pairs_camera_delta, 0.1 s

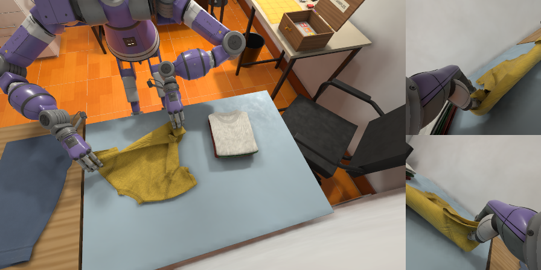R -393 113 711, 34 77 54, 57 29 -77, 0, tips 14 37 125, 22 50 126, 4 48 126, -12 47 122. L -115 -41 799, 9 82 56, -26 -52 81, 4, tips 16 -33 125, 21 -51 126, 3 -52 126, -12 -47 122. Base. Camera 758, 4 -48 -88

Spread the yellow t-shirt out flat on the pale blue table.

R: position x=-10 y=-6 z=+28 rotation rx=+0.7 ry=-0.7 rz=-0.1 thumb thumb_x=+2 thumb_y=+15 thumb_z=-5 index index_x=-1 index_y=-8 index_z=-3 middle middle_x=+0 middle_y=-5 middle_z=-2 ring ring_x=+0 ring_y=+0 ring_z=+0 | L: position x=-10 y=-7 z=+27 rotation rx=+1.8 ry=-0.2 rz=+0.5 grip=-4 thumb thumb_x=+0 thumb_y=-15 thumb_z=-4 index index_x=-1 index_y=+9 index_z=-4 middle middle_x=+1 middle_y=+4 middle_z=-2 ring ring_x=+0 ring_y=+0 ring_z=+0 | base forward=+0 left=+0 turn_left=+0.0
